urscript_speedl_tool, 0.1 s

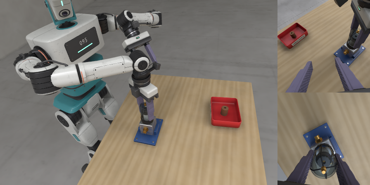R -43 596 583, 0 100 0, 58 0 -81, 53. L -5 493 766, 38 77 -52, -81 0 -59, 58. Base. Camera 713, -8 63 77, 99 13 0

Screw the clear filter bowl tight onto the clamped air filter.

speedl(in_tool([0.000, 0.000, 0.000, 0.00, 0.00, 0.00]), a=5) # right
rq_move(130) # right
speedl(in_tool([0.000, 0.000, 0.000, 0.00, 0.00, 0.00]), a=5) # left
rq_move(139) # left
set_base([0.000, 0.000, 0.00])
